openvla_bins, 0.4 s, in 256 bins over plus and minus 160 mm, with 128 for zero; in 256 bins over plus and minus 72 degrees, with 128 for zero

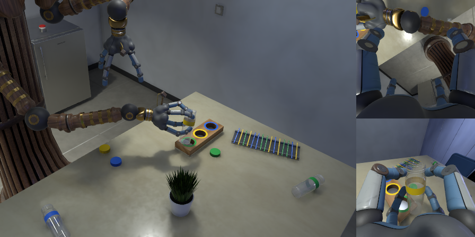R 52 7 1585, 97 13 19, -5 92 -39, 65, tips 0 -41 177, 41 1 177, 4 44 177, -45 -4 177. L -261 -210 1509, -6 81 58, -47 49 -73, 195, tips 0 110 179, 110 0 179, 0 -110 179, -110 0 179. Base. Camera 1123, 6 -81 -58

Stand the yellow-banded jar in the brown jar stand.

157 99 181 148 138 121 66 128 128 128 128 128 128 127 127 128 128 128 128 128 128 129 128 128 128 255 128 128 128 128 128 128 128 128 128 128 128 128 128 128 128
